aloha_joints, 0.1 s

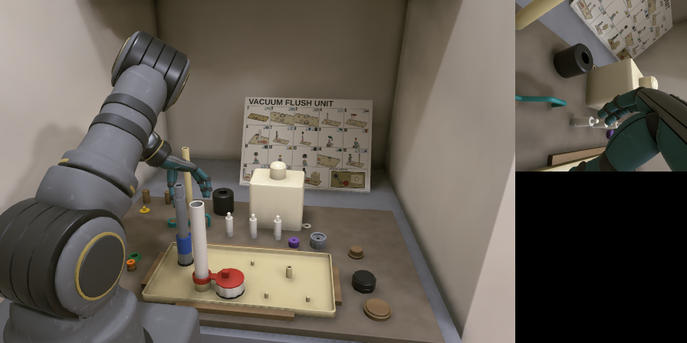R joints 13 51 42 88 -78 78 93, 534 23 132, -26 -28 -92, 73 -68 0, 66, tips 13 1 105, 18 79 106, 3 79 106. Torso joints 573. Base. Camera -222 -237 541, 91 12 -40, 13 -99 0
[0.219, 0.884, 0.734, 1.539, -1.370, 1.362, 1.622, 0.81, 0.013, 0.001, 0.105, 0.018, 0.079, 0.106, 0.003, 0.079, 0.106, 0.573, 0.000, 0.000, 0.000]

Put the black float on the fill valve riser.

[0.309, 0.995, 0.747, 1.310, -1.428, 1.114, 1.576, 0.85, 0.013, -0.001, 0.105, 0.017, 0.080, 0.106, 0.003, 0.080, 0.106, 0.573, 0.000, 0.000, 0.000]
